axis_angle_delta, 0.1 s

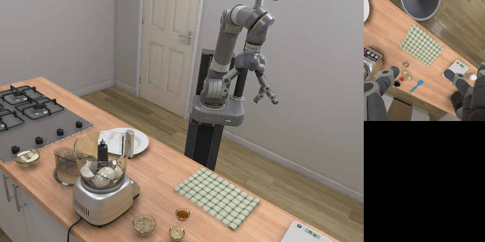R 549 58 490, 3 0 -100, 4 100 0, 99, tips 0 -67 176, 30 119 162, 0 54 178, -30 119 162. Camera 1639 -170 957, -87 1 -49, -6 99 12

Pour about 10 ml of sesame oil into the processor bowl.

position: 2.4 -2.2 -4.0; rotation: 0.06 -0.94 -0.35 2.9; gripper: 8.7; thumb: 0.0 0.9 0.0; index: 0.0 0.5 -0.5; middle: 0.0 -0.4 0.0; ring: 0.0 0.5 -0.5
